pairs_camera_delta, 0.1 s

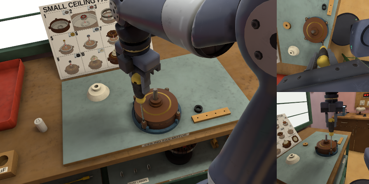R 5 -19 615, 8 67 74, 65 53 -55, 33. Base. Camera 674, -8 -68 -73

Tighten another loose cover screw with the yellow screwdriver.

position x=+0 y=+2 z=+0 rotation rx=+2.3 ry=+19.8 rz=+22.5 grip=-9
